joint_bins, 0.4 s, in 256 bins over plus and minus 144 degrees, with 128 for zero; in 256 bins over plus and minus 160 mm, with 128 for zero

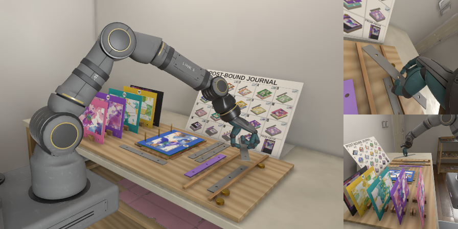R joints 10 30 -22 91 -17 29 45, 519 -283 909, 0 0 -100, 52 -85 0, 7, tips 15 24 91, 15 56 91, 4 32 56. Torso joints 489. Base. Camera -279 -631 1254, 75 60 -28, 64 -77 5

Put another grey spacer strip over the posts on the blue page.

139 122 143 135 136 123 104 0 128 128 128 128 128 128 128 128 128 128 128 128 128
